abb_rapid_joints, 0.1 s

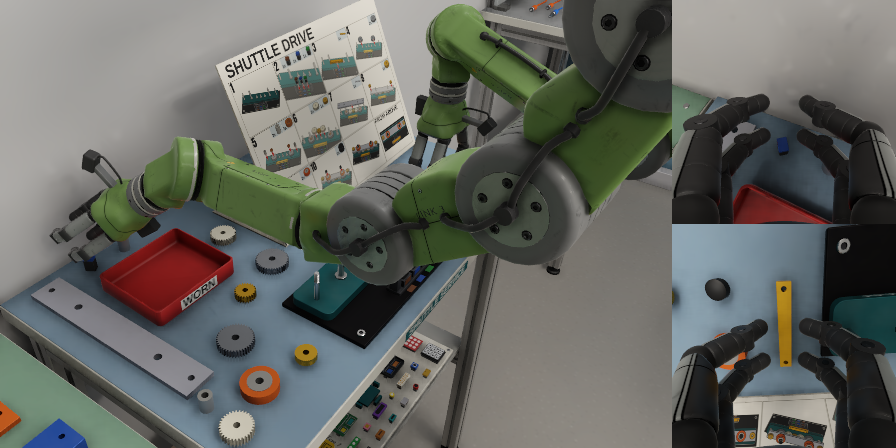R joints 10 -24 53 78 50 -135 -46, 426 -258 933, 0 -1 -100, 6 100 -1, 27, tips 18 -22 146, 18 22 146, -18 21 146, -18 -22 146. L joints -5 21 19 45 -22 -44 144, 771 226 948, 77 28 -58, 34 -94 0, 26, tips 18 21 147, 18 -21 146, -18 -21 147, -18 21 147. Torso joints 830. Base. Camera 35 637 1530, 45 -67 -59, -82 -57 2
T_ROB_R: MoveAbsJ [9.6,-23.8,52.6,77.8,49.8,-134.9,-45.9], vmax, fine, tool0;
T_ROB_R: g_MoveTo 27.5;
T_ROB_R: Set_thumb [18.4,-21.8,146.4];
T_ROB_R: Set_index [18.4,21.6,146.4];
T_ROB_R: Set_middle [-18.4,21.4,146.4];
T_ROB_R: Set_ring [-18.4,-21.8,146.5];
T_ROB_L: MoveAbsJ [-4.8,20.8,19.4,45.2,-22.1,-44.2,143.9], vmax, fine, tool0;
T_ROB_L: g_MoveTo 25.7;
T_ROB_L: Set_thumb [18.4,20.6,146.5];
T_ROB_L: Set_index [18.4,-21.1,146.5];
T_ROB_L: Set_middle [-18.4,-20.9,146.6];
T_ROB_L: Set_ring [-18.4,21.1,146.6];
Set_torso [830.1];
Set_base [0.0,0.0,0.0];

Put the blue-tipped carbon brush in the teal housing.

T_ROB_R: Set_thumb [18.4,-21.2,147.0];
T_ROB_R: Set_index [18.4,21.7,146.3];
T_ROB_R: Set_middle [-18.4,20.9,146.8];
T_ROB_R: Set_ring [-18.4,-21.9,146.4];
T_ROB_L: MoveAbsJ [-4.1,20.5,18.3,44.5,-21.6,-40.2,140.5], vmax, fine, tool0;
T_ROB_L: Set_thumb [18.4,21.2,146.5];
T_ROB_L: Set_index [18.4,-21.1,146.7];
T_ROB_L: Set_middle [-18.4,-21.0,146.6];
Set_base [0.1,0.0,0.0];
